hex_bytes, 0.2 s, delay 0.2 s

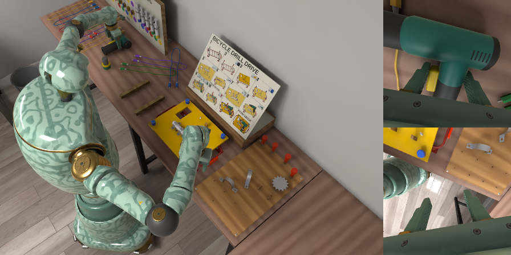R 11 1123 584, 0 100 1, 97 0 -25, 60. L -446 1327 1499, 0 100 0, 63 0 -78, 61. Base. Camera 1349, 0 83 56, 100 0 0

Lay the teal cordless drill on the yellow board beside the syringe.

8008008008008008007497FC82071F8008008008A6800800800
